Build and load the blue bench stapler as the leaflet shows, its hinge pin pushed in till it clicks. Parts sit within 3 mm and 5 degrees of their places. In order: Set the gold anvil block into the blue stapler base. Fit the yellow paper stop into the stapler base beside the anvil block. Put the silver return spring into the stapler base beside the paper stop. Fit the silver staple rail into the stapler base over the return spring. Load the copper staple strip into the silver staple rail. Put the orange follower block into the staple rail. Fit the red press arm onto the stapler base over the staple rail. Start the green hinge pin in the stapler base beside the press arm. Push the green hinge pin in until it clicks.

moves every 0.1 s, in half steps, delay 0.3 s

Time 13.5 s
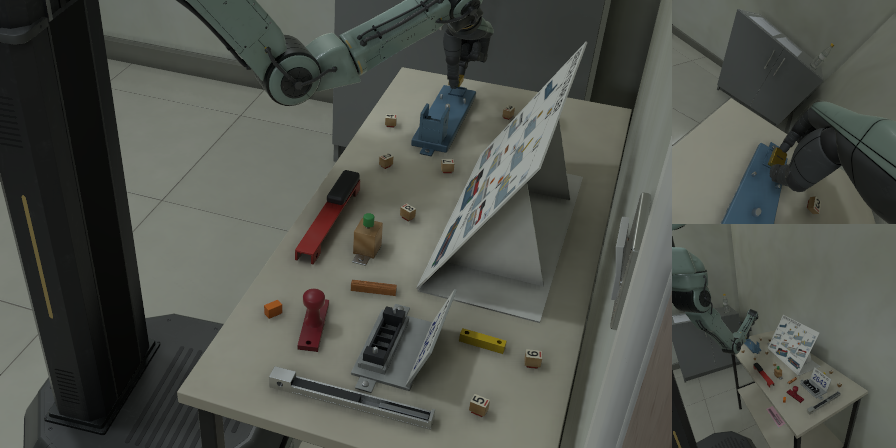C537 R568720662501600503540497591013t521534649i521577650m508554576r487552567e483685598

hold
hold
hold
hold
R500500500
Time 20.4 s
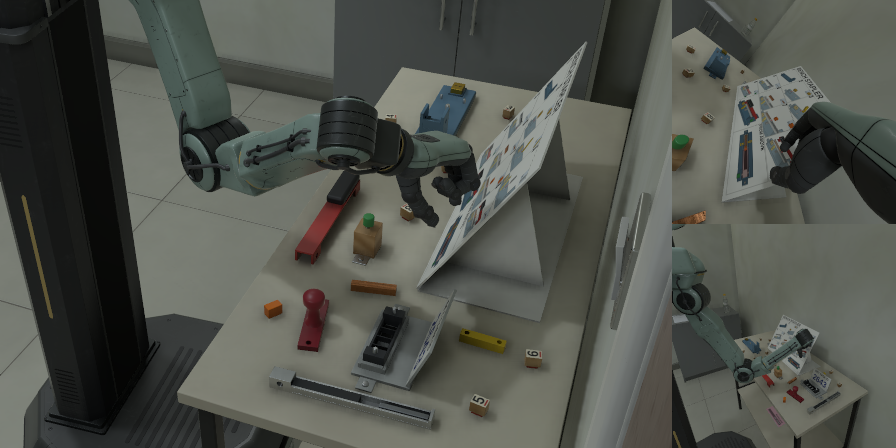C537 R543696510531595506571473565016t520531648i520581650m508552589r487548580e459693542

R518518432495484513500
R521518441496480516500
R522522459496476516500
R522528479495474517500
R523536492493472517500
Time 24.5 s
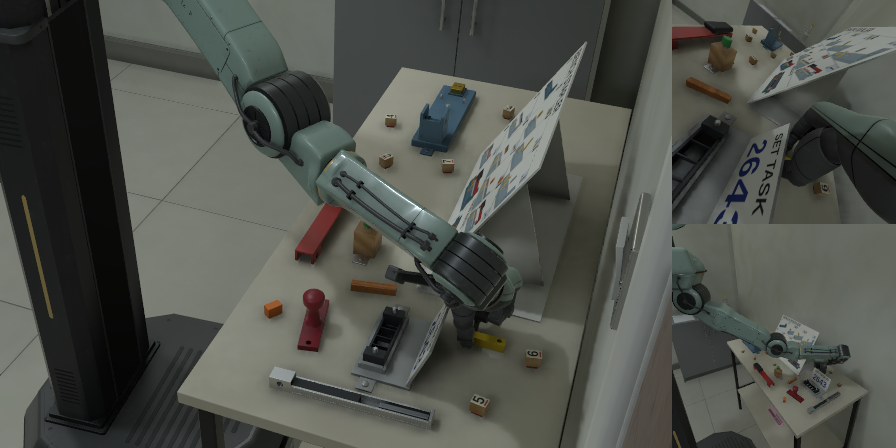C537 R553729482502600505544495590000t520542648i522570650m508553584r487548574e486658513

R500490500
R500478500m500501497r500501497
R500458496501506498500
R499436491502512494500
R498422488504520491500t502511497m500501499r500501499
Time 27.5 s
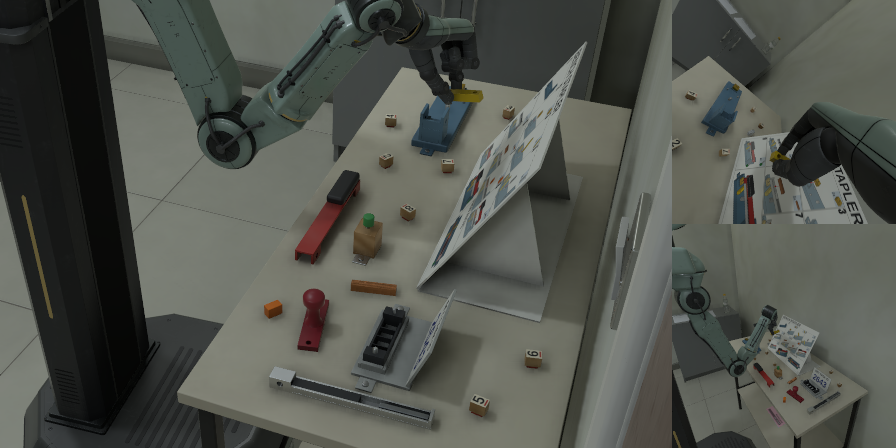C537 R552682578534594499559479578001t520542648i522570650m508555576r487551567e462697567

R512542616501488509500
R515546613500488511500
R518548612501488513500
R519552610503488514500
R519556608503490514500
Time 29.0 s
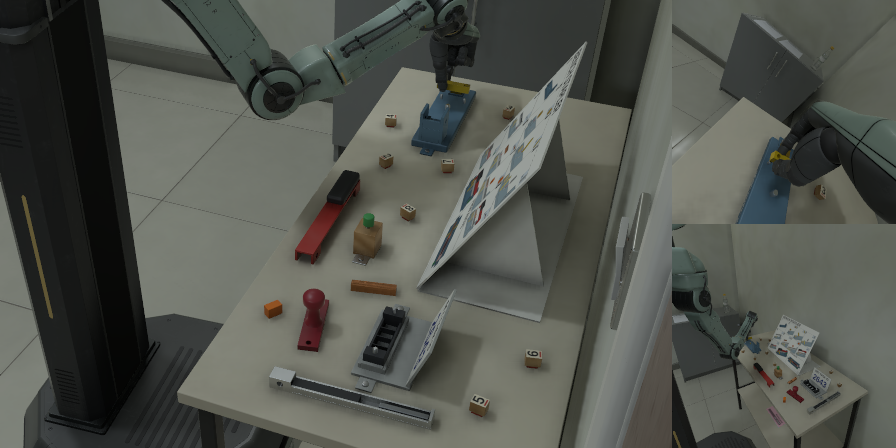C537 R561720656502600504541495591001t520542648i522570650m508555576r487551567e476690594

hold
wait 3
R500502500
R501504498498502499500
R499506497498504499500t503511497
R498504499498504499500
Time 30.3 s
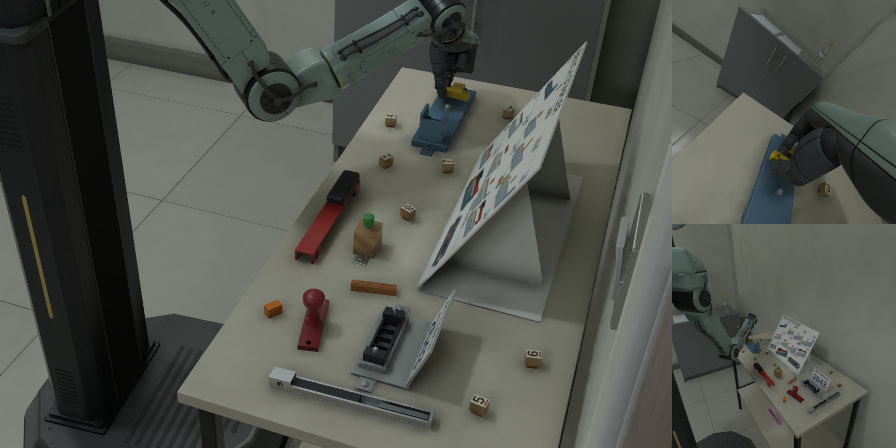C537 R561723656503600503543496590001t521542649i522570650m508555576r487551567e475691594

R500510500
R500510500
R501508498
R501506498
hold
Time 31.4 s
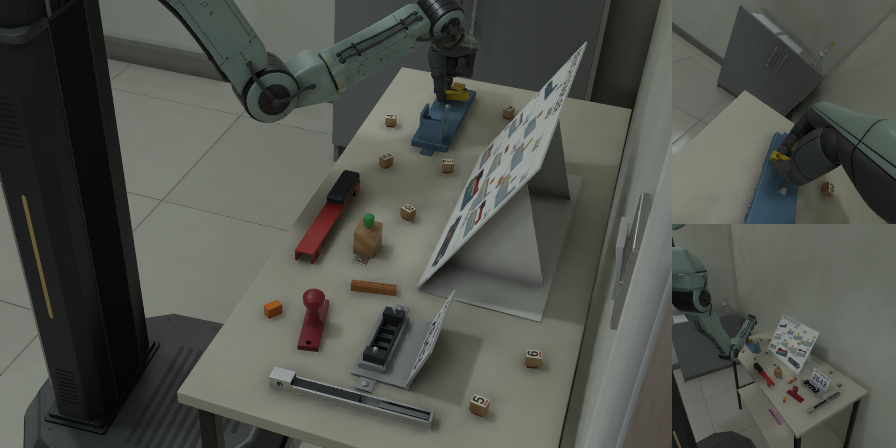C537 R561725656503600503543496590001t522542649i522570650m508555576r487551567e474691593

R500490500
R500494500
hold
hold
hold
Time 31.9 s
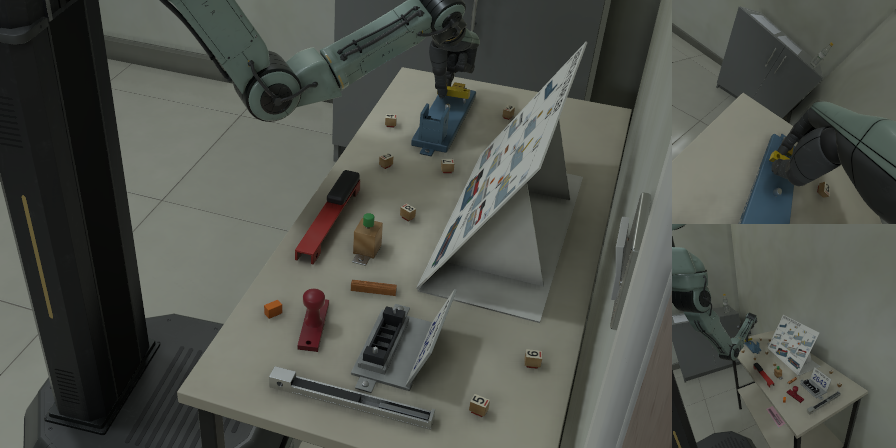C537 R561722656503600503543496590001t521542649i522570650m508555576r487551567e475691594

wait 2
R500502500501498503500
R500502500502498505500
R500502500501498507500
hold
R501502498
R501502498
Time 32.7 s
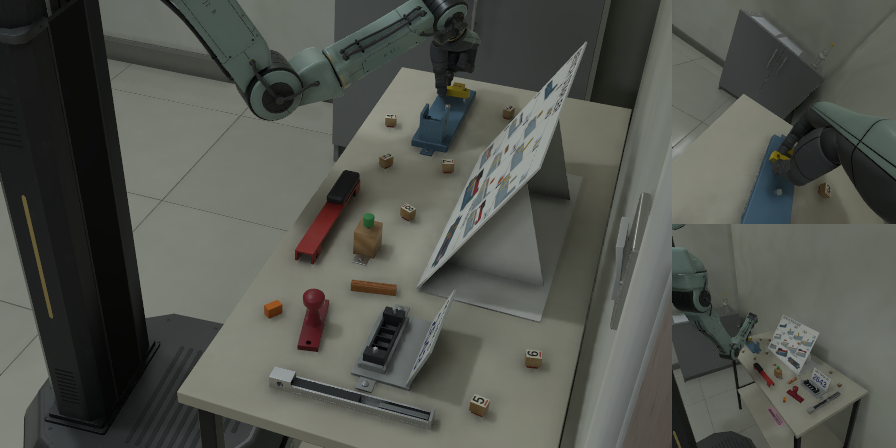C537 R561722656501600504542496590001t521542649i522570650m508555576r487551567e476690594

R500504500
R500508500
R500510500
R500508500
R500508500
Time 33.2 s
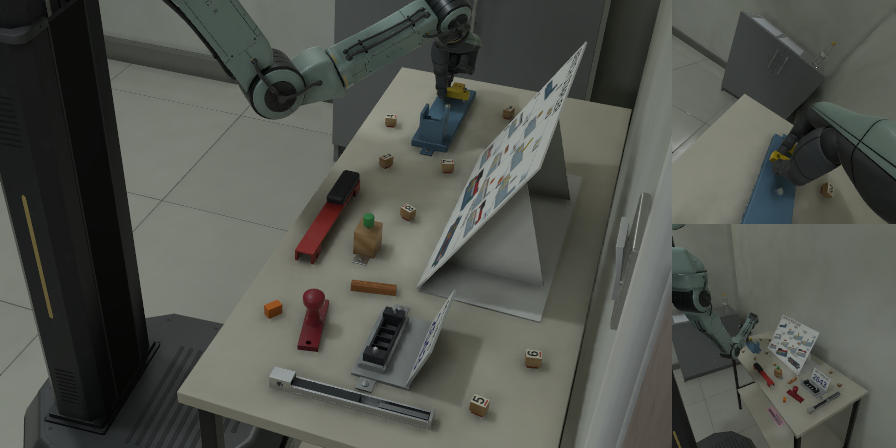C537 R561723656499600504542497591001t521542649i522570650m508555576r487551567e476690594

R500506500
hold
hold
R498496499
R498492499
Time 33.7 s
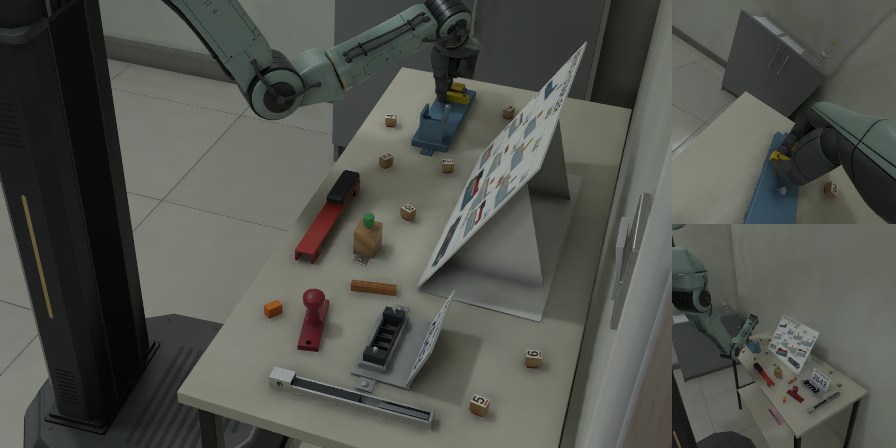C537 R561725656499600504542497591001t521542649i522570650m508555576r487551567e476690594

R500486500
R500482500
R500484500
R500490500
hold
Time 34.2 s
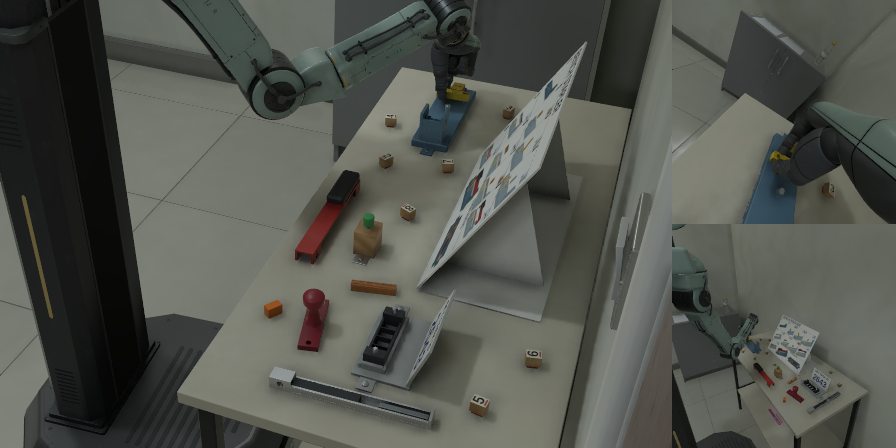C537 R561723656499600504542497591001t520542649i522570650m508555576r487551567e476690594

R500498500
hold
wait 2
R502502501499500502500
R502504501500498504500
R503504499500498504500
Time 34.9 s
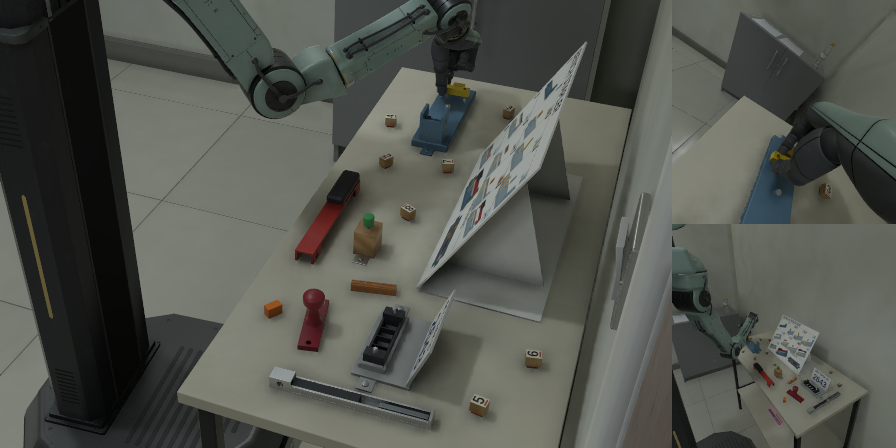C537 R561721656499600504542497591001t520542649i522570650m508555576r487551567e477690594

R503504499
R500504500499500502500
R500502500
R500502500
R500506500
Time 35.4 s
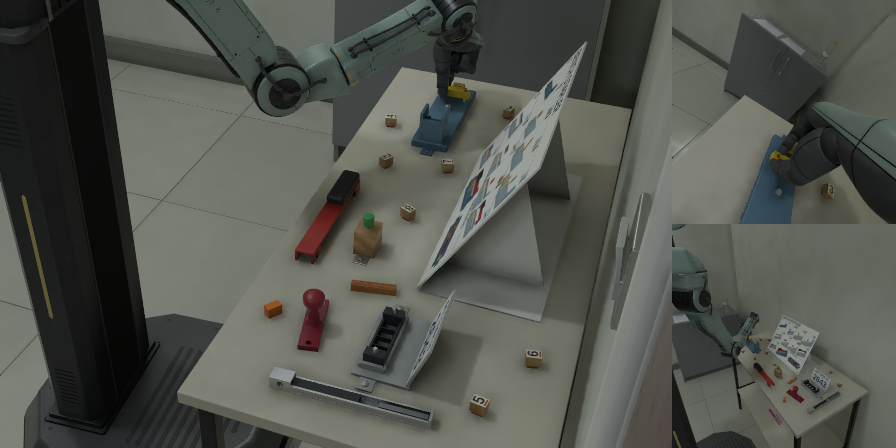C537 R561722656496600504541498591001t520542649i522570650m508555576r487551567e478689594

R500508500
R500508500
R500510500
R498510499
R498506499
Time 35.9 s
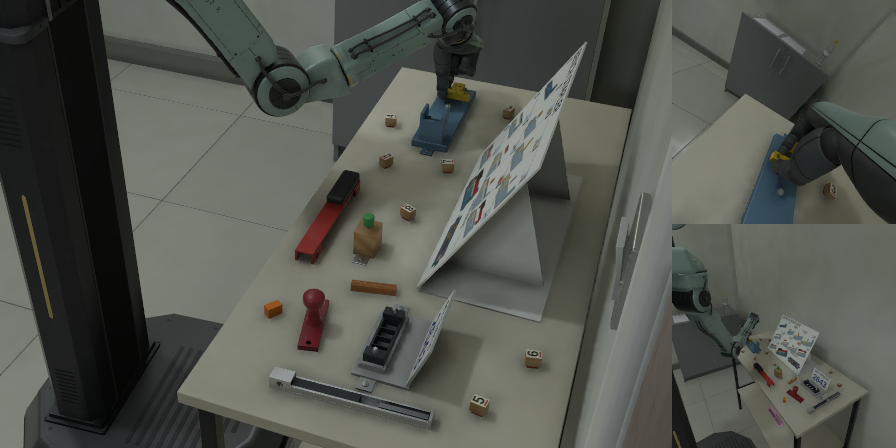C537 R561724656496600504541498591001t521542649i522570650m508555576r487551567e478689594

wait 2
Rt501509498i501492498
Rt500503499i500497499
Rt500499500i500500499
Ri500501500
Rt500499500
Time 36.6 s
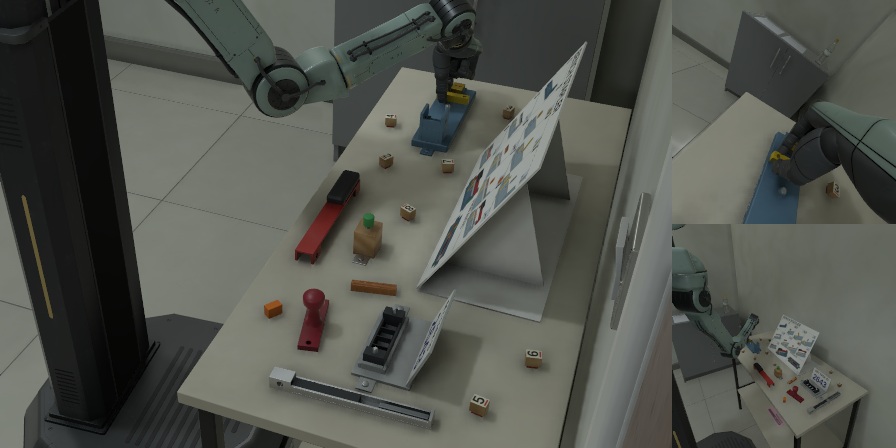C537 R561725656496600504541498591001t520542649i522570650m508555576r487551567e478689594

Ri500501500
Rt500497500i500502500
Rt500496500i499503500
Rm500500502r500499502
Rm500498505r500498506
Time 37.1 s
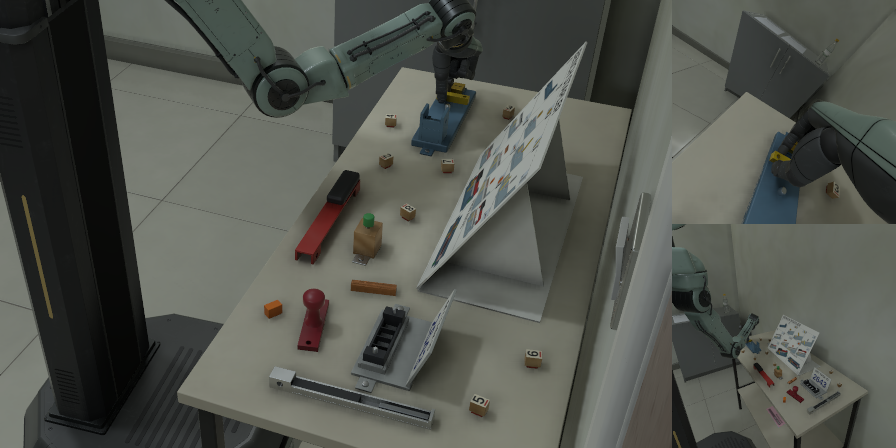C537 R561725656496600504541498591005t520540649i522572650m508555576r487551567e478689594

Ri500501500m500499504
Ri500501500r500499504
Ri500502500m500500503
Rr500500501
hold
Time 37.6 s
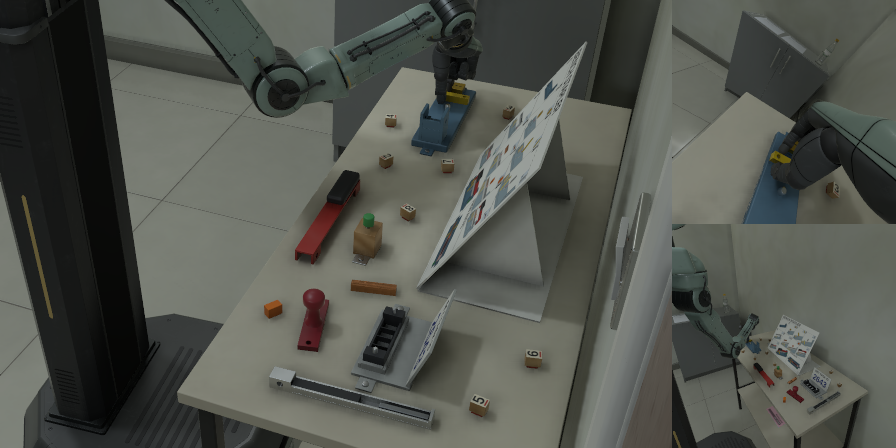C537 R561725656496600504541498591009t520536649i521575650m508553580r487549572e478689594

Rm500500501
Ri499501500
R502498501t500498500i499503500m500500502r500500501
R501488498t499495500i498507500m500499504r500499504
R502476496t500494500i498510500m500499504r500499504
R507464488500508500500i498510500m500500503r500500504
R512456477499518497500t500498500i498508500m500500503r500500502
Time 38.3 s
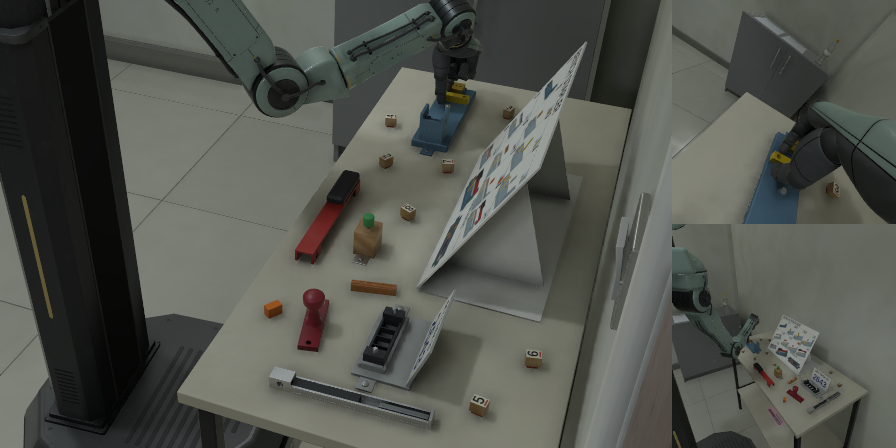C537 R561725656496600504541498591009t520536649i521575650m508553583r487549574e478689594

R514458467498526495500i500501500
R519464460497530492500i500497500r500500501
R522470457495532491500i501496500
R522474457495532491500
R523478456495532491500i500498500
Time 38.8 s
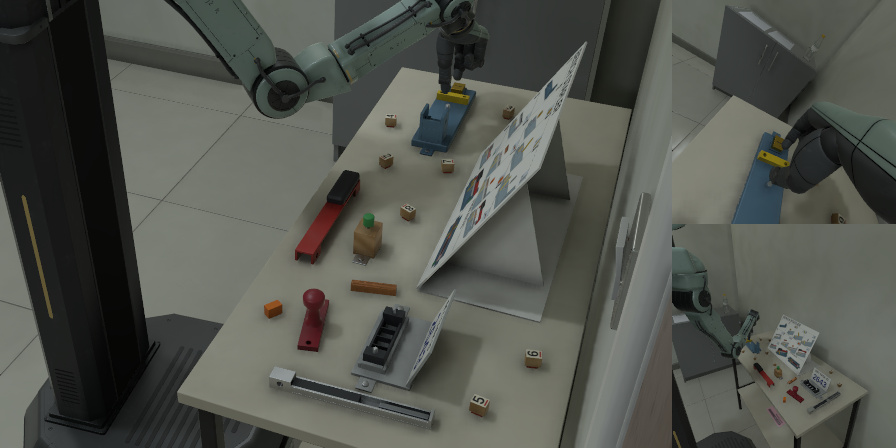C537 R564716651498600503552498585021t520530649i519587650m508552589r487548579e478689593

R526482454494532489500
R527492453491530490500
R526502450489530491500
R526508450489532491500
R523512451490532493500
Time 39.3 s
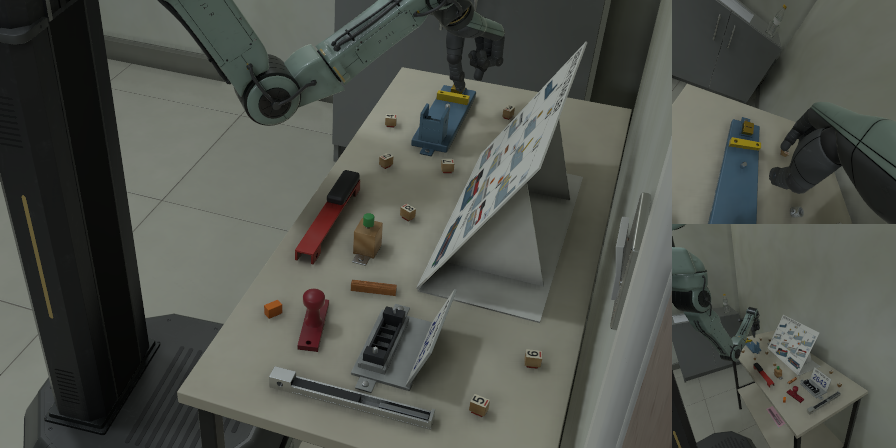C537 R571709639508600498576495565019t520530649i520583650m508552589r487549580e474692591

R523512451490530493500
R523514451487530495500
R520516454489528495500
R517516464491524496500
R514518473492518499500
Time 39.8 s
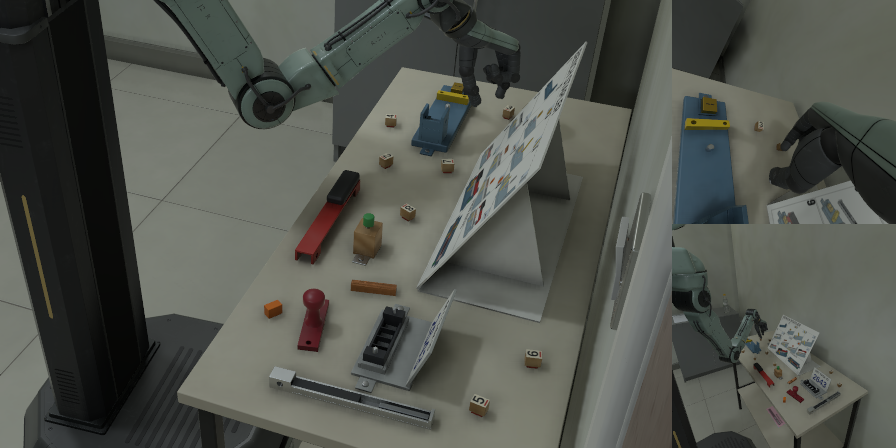C537 R578710624512598486591494541019t520530649i520583650m508552589r487549580e472693590

R508520482494512499500
R504518491
R501514498
hold
hold
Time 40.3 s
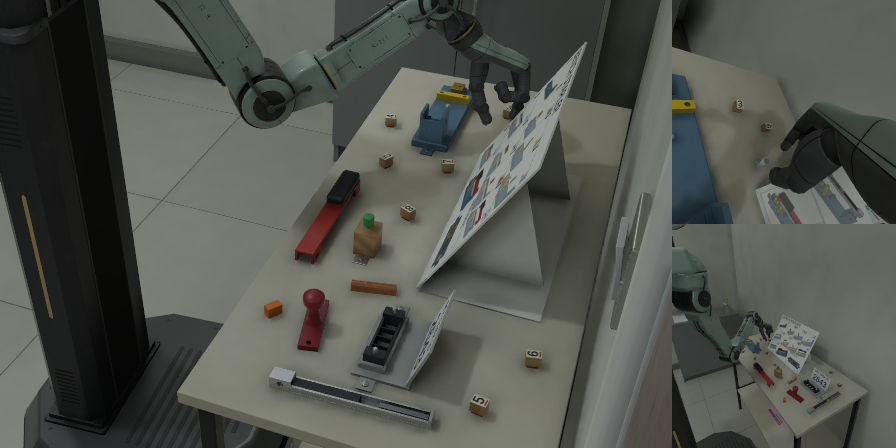C537 R582715614510597476598495521019t520530649i520583650m508552589r487549580e472693590

hold
R504510502t500502500i500498500
R506522502501500498500t500504499i500497500m499501500r500500499
R507532503t500502500i500500501r500499500
R506536502t500502500i500499500r500499500
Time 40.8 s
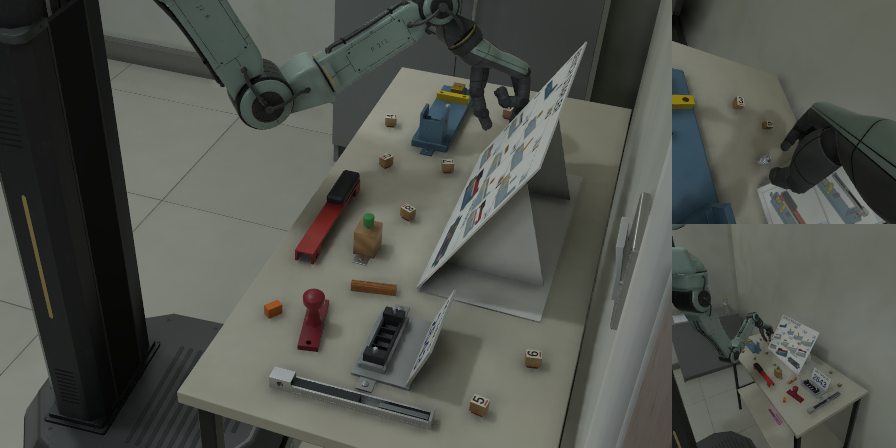C537 R582717614511596476598495521019t520530649i520583650m508552589r487549580e472693590

R504530502t500499500r500500501
R500524500
R498518499
R500510500
hold
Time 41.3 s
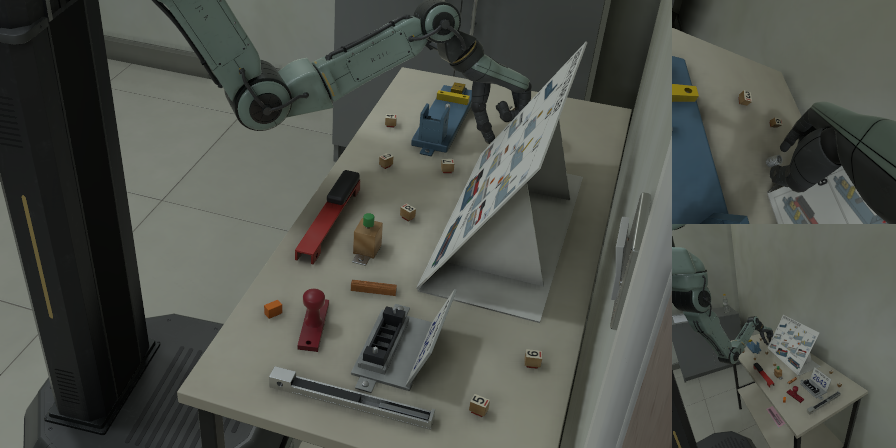C537 R584725615511596476598494521015t520532649i520581650m508553589r487548580e471693590

hold
R500500500
hold
Rt500501500i500499500
Rt500504500i500496500
hold
Rt500504500i501495500
Rt500504500i501495500
Ri500495500
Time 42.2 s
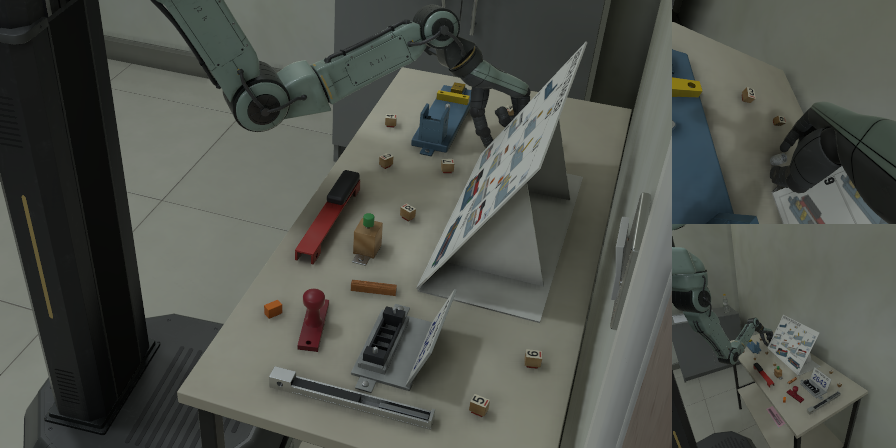C537 R584728615511596476598494521014t520533648i520580650m508553589r487548580e470694590

Rt500504500i500495500
Rt499504500i500495500
Rt499499500i500499500
Rt500503499i501496499m500500499r500500499
Rt501507497i501493497m501500496r500500496
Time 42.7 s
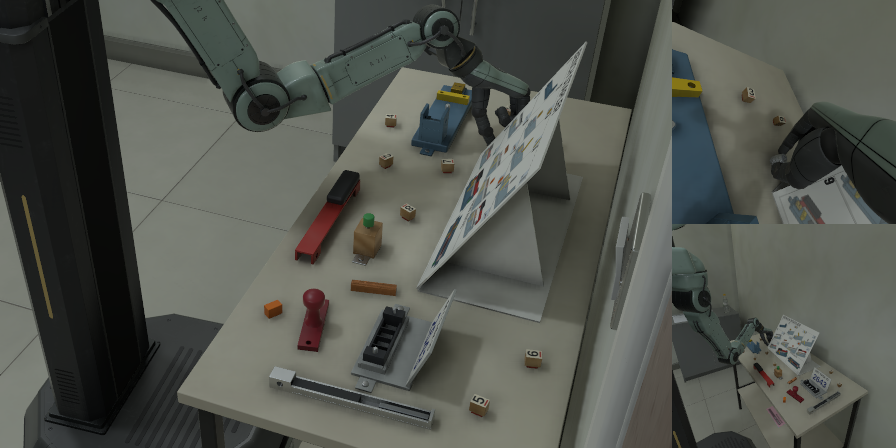C537 R584728615511596476598494521005t520538649i521572650m507553589r487548580e470694590

Rt501509497i501492497
R500498500t501509498i501492498m500500496r500500496
R500490500i501492498m500500496r500500497
R499480502500502500500m500500496r500500497
R490466513500508500500m500500496r500500497
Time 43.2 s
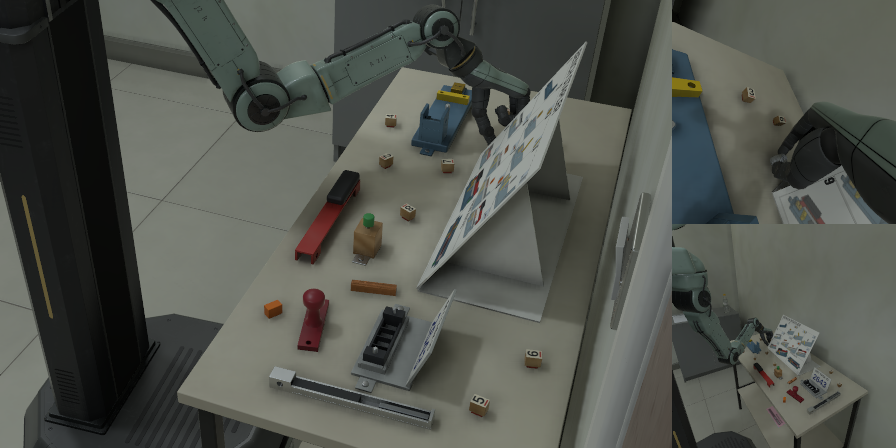C537 R584728615511596476598494521003t520540648i521570650m508553586r487548577e470694590

R482454527500516500500m500500496r500501497
R473452543500526500500r500501497
R467456553500532500500m500500497r500501497
R464462559497534501500
R462472560499536502500t501508498m500501497r500501498
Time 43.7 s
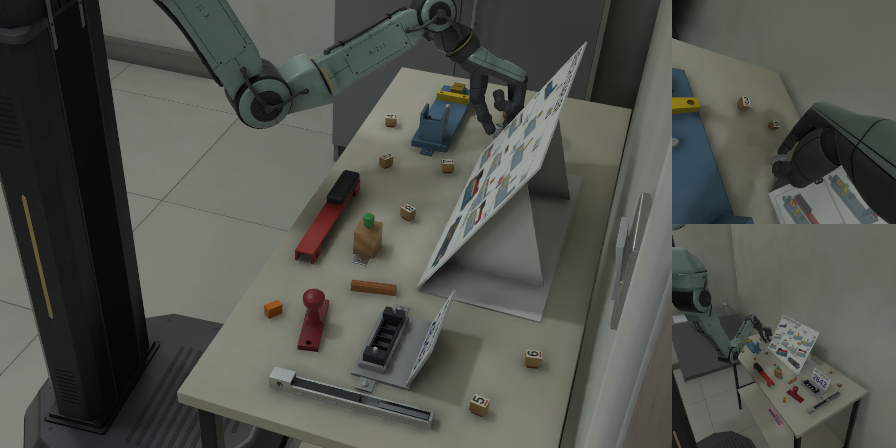C537 R582720617510597476599494515003t520540648i521570650m508553580r487549572e471693592

R458488563500536500500
R456504564499534502500
R458512558499530502500r500501499
R464516548499526502500
R474522535499518502500
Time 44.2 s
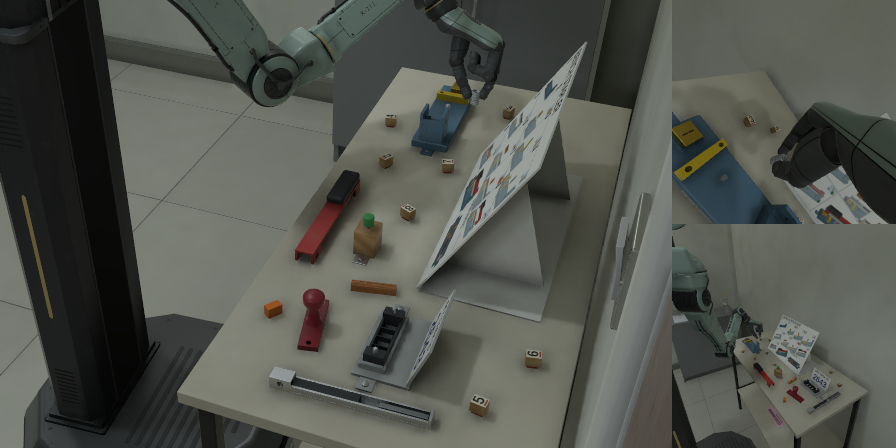C537 R571712633502597474598493482003t520540648i521570650m508554576r487550568e473689604

R484526522500512500500
R492522509
R499514502
hold
hold
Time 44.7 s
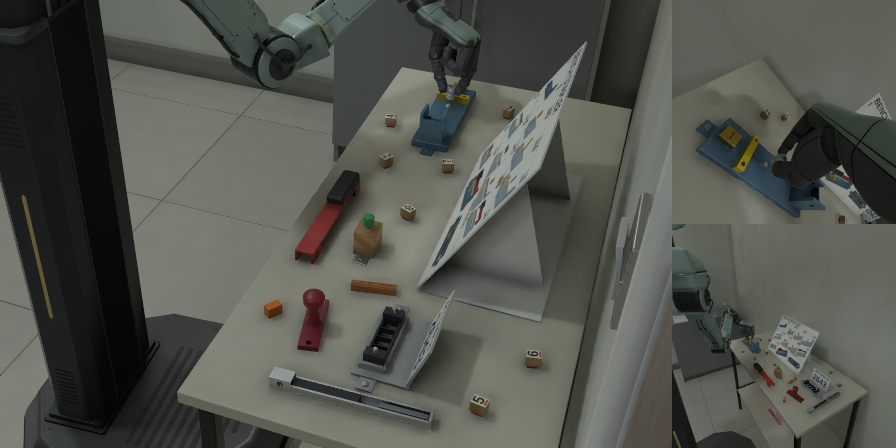C537 R562717645496596474592493461003t520540648i521570650m508554575r487551567e473686613

hold
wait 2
R498502499
R498504499502500501500
R498504499503500499500
R500504500
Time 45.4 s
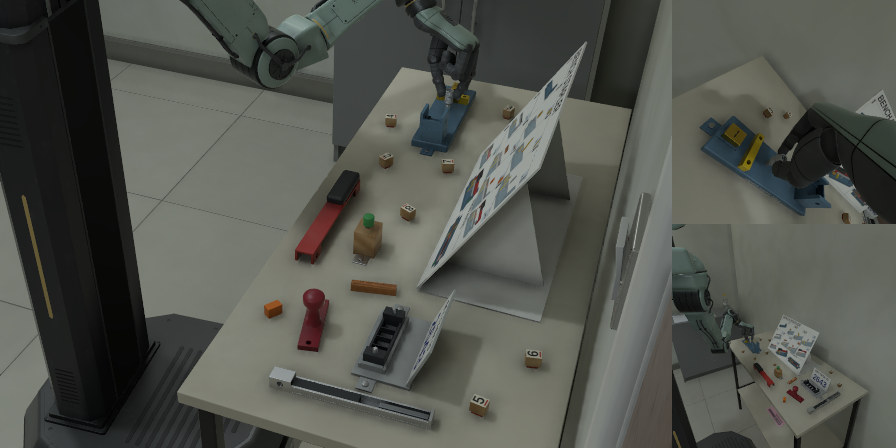C537 R562719645496596474592494461003t520540648i521570650m508554575r487551567e472686613

R500504500
R500504500
R500506500
R500508500
R500510500
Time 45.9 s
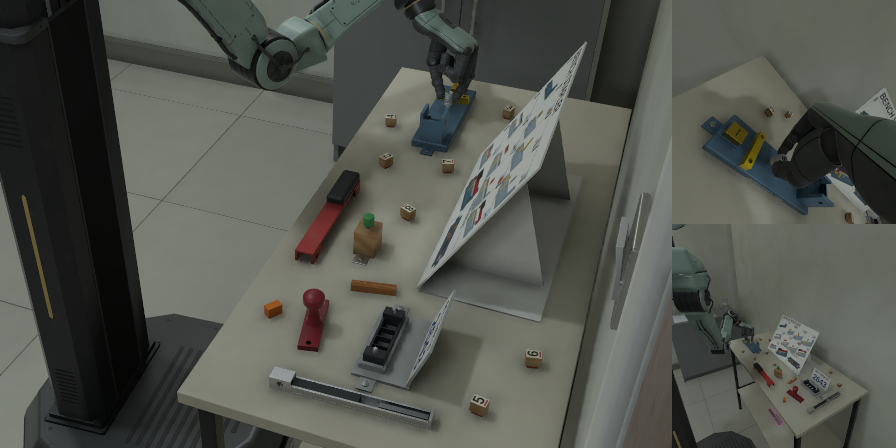C537 R562720645496597475592494461003t520540648i521570650m508554575r487551567e472686612

R500510500
R498508499
R498506499
R500504500
hold
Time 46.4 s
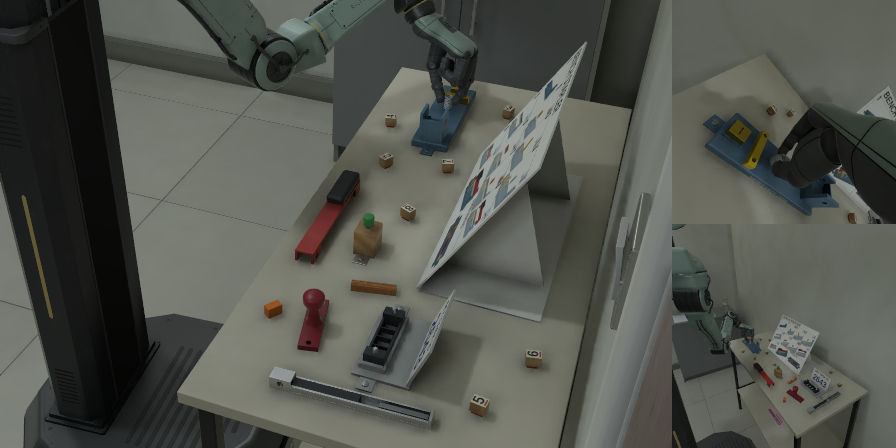C537 R562723645496597475592494461003t520540648i521570650m508554575r487551567e471687612

hold
Rt501506498i501494498
Rt500502499i500498499
Rt500499500i500501500
hold
Rt500499500i500501500
Rt500499500i500501500
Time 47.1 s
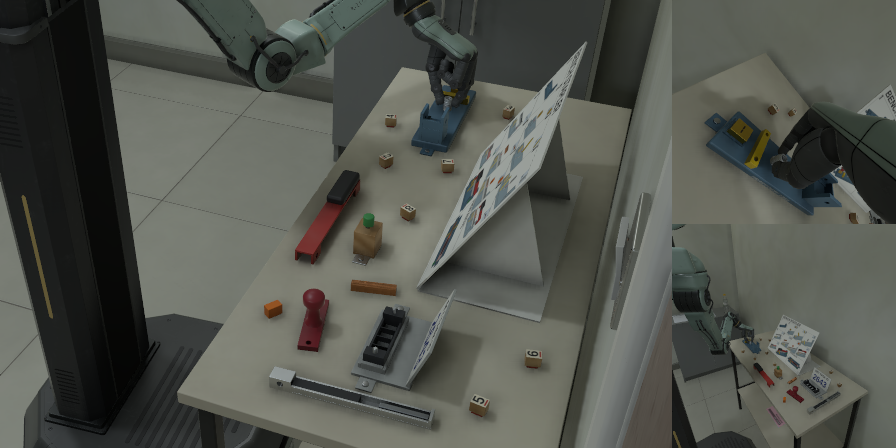C537 R562724645496597475592494461004t520539648i521571650m508554575r487551567e471687612

Rt500497500i499503500
Rt500496500i499504500
Rt500497500i499505500m500500502r500499504
Rt500499500m500498509r500499506
Rm500499506r500499506
Rm500499509r500499506
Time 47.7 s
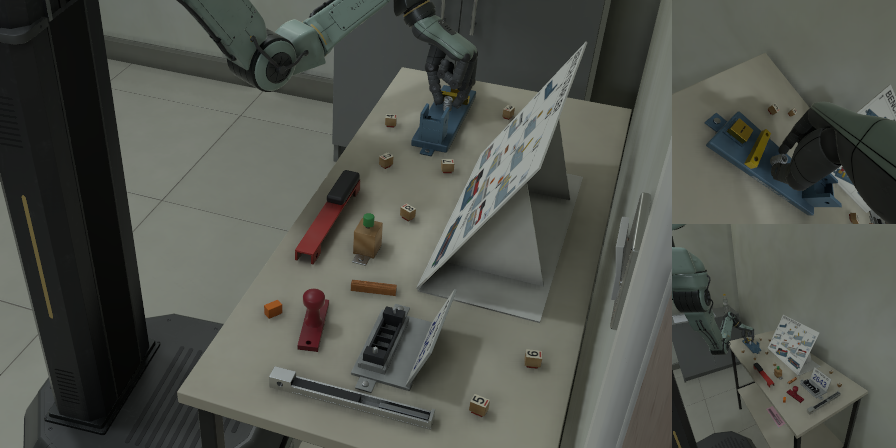C537 R562724645496597475592494461010t519536648i521575650m508554575r487551567e471687612

Rr500499506
Rm499500506r500499505
hold
R500498500t500498501i500501500
R500486500i500502500
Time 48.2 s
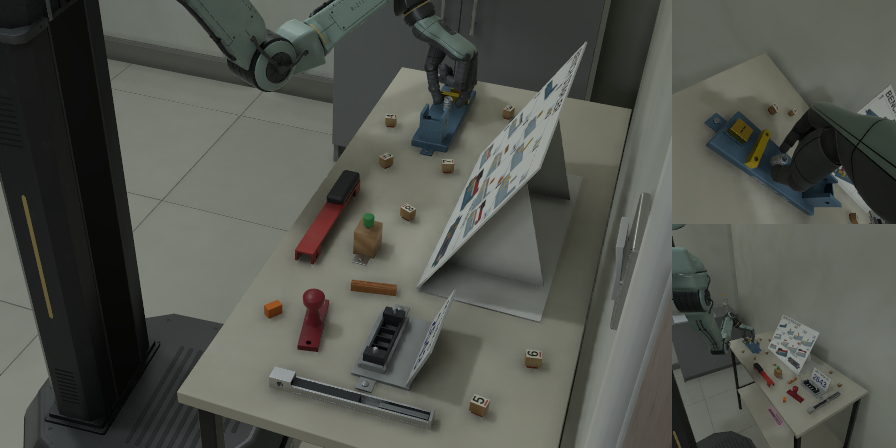C537 R562724645496597475592494461012t519535648i520578650m508552586r487549577e471687612

R499470497t500498500
R496452483500504496500
R491436464499508491500
R482432434501516487500
R475436405502522486500
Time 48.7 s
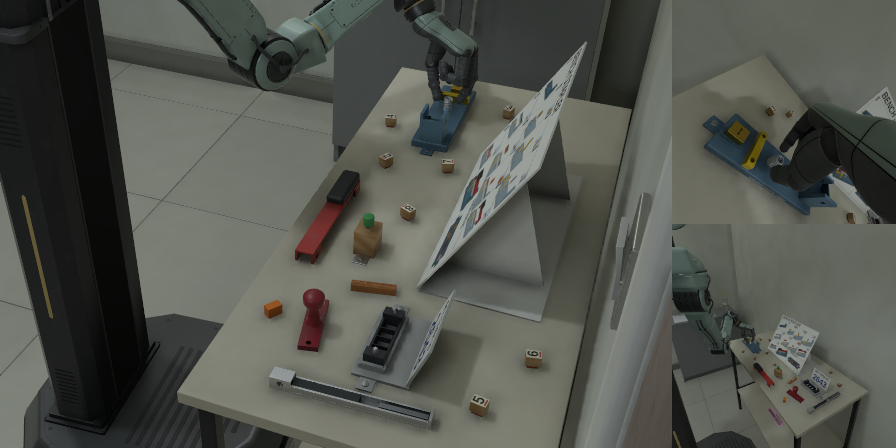C537 R562720645496597475592494461014t519533649i521580650m508552589r487549580e471687612

R470448385502526486500
R469464378503528488500
R468482376506528492500
R466494375507528494500
R465504372508530497500
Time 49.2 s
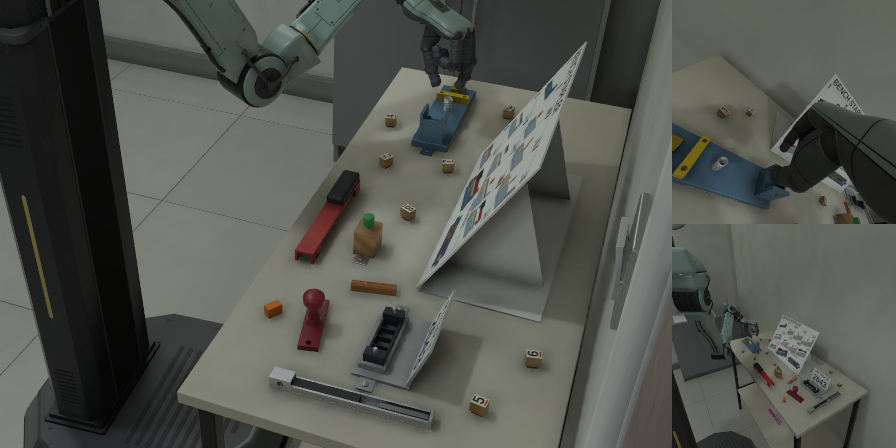C537 R557703625504597477583484447015t519532649i521580650m508552589r487549580e466692604

R465512372509530499500
R464516374509528499500
R464516374507528499500
R464516374505528498500
R464518374504528500500
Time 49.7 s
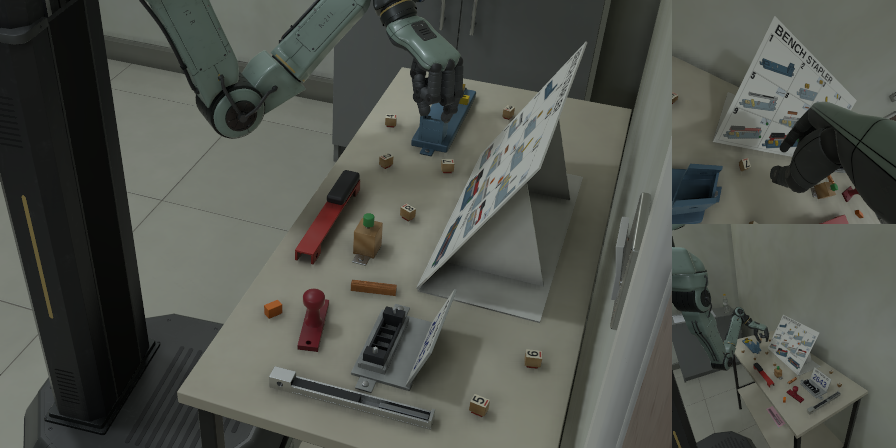C537 R547702591505599485565485425015t519532649i521580650m508552589r487549580e458698589

R464518374504528500500
R464518376504528500500
R464516376504528500500
R464514374503530499500
R464512374500530500500
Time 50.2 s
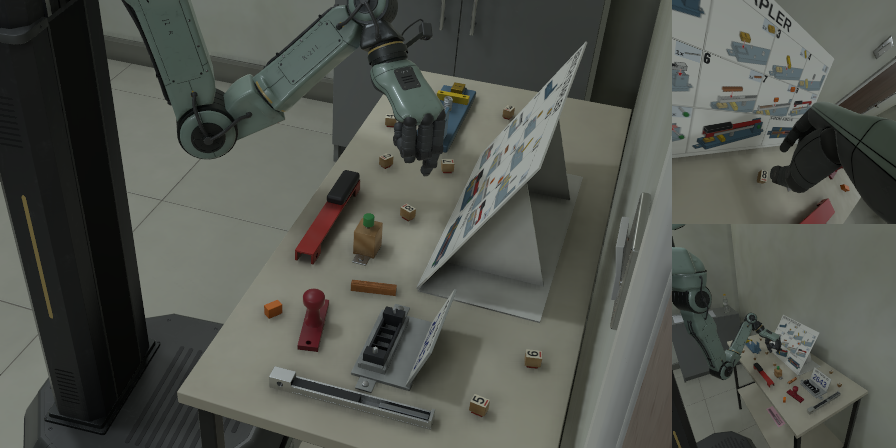C537 R537706556503600491543491410015t519532649i521580650m508552589r487549580e449701578

R464512376500528500500
R464512376500528500500
R464512374500530500500
R464510374498530499500
R462510375497530501500
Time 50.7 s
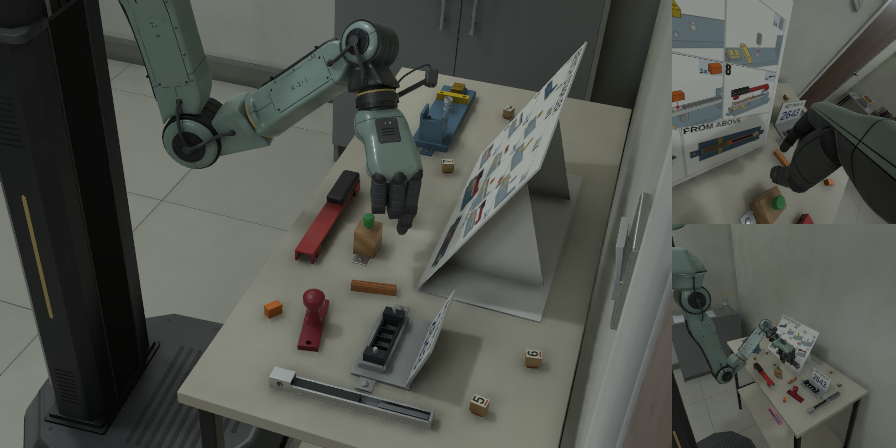C537 R527710522502600495518495402015t519532649i521580650m508552589r487549580e447701571

R464510376499530502500
R464512376499528502500
R466512381497528501500
R468512391497526501500
R473510406497522501500
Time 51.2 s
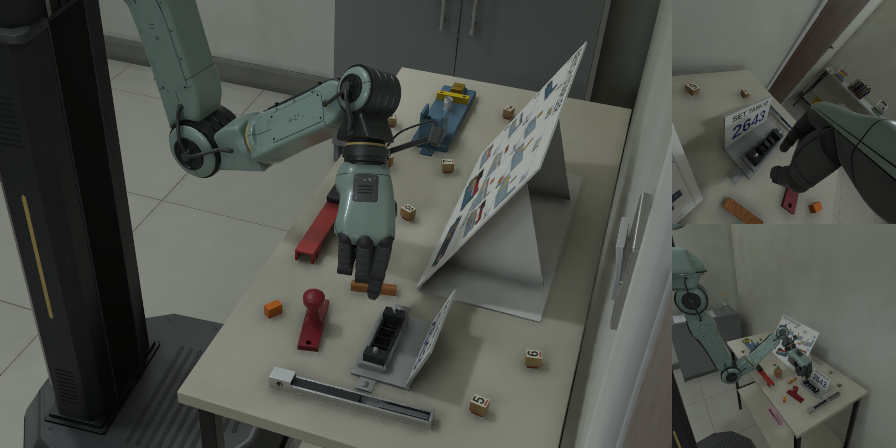C537 R517713488500600497490497401015t519532649i521580650m508552589r487549580e453699561

R477510421497518501500
R482512440497514501500
R486514457498510499500
R492514477
R499512493
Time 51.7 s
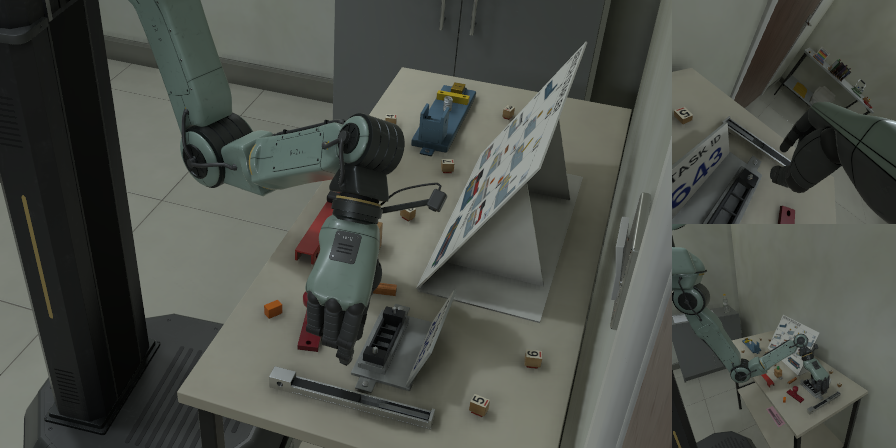C537 R508716461498600497468497405015t519532649i521580650m508552589r487549580e459695547

hold
R500502500
hold
hold
hold
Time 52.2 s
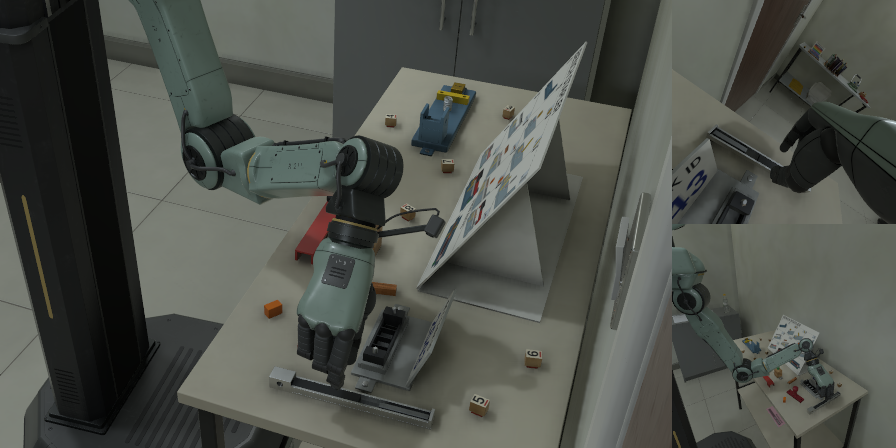C537 R507719455499600496464496407015t519532649i521580650m508552589r487549580e459694545

R500508500
R500516500500502500500
R498524499
R499526497
R499526497
R499524497
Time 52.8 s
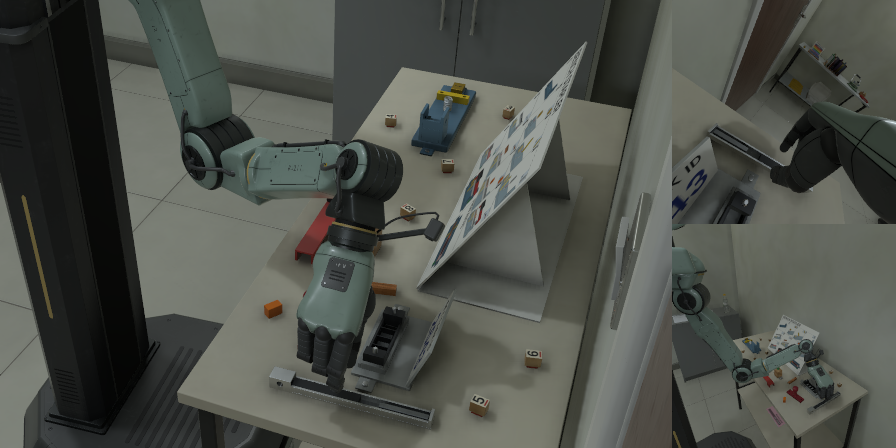C537 R506721455499600496463496407015t519532649i521580650m508552589r487549580e459694545

R499520497
R498516499
R498512499
R501508498
hold
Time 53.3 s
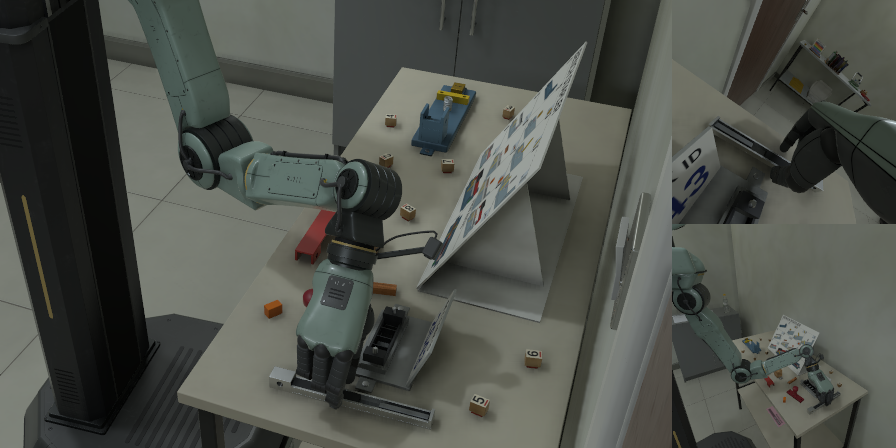C537 R506728454499600496463496407015t519532649i521580650m508552589r487549580e457695546

hold
Rt501502500i500497500
Rt500505500i500494500
hold
Rt500505500i500494500
Rt501504500i501494500
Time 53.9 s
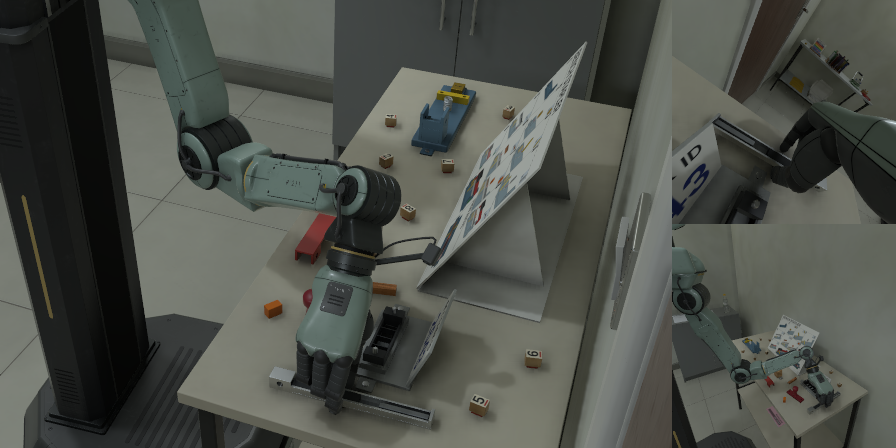C537 R506729454499600496463496407015t519532649i521579650m508552589r487549580e457695546

R500502500499500502500t500501500i500498500
Rt501508498i501492497m500500499r500500499
R500502500t502516495i503485494m501500496r500500496
R500500500t502521493i503480492
R499492502i503481493m500500496r500500496
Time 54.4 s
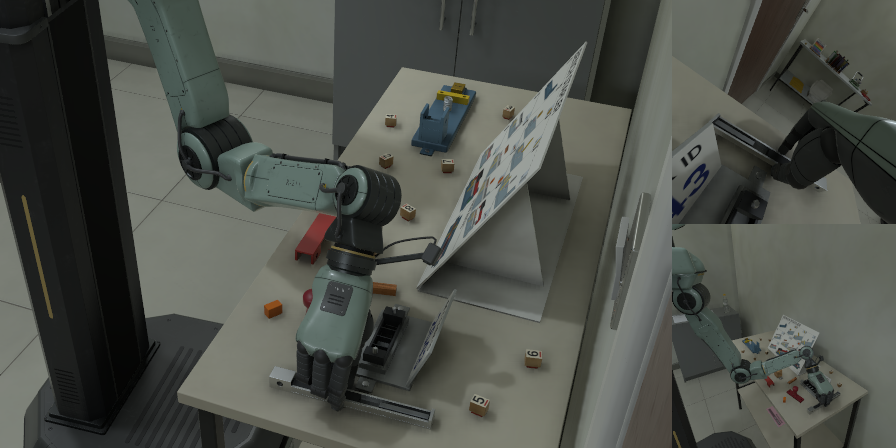C537 R506729454498600496463496407008t519536649i521573651m507552589r487549580e457695546

R499478502i503481493m500500496r500500497
R502454505m500500496r500500497
R505428509500498500500m500500496r500501497
R507404520500490500500
R510390537500480500500m500500496r500501497
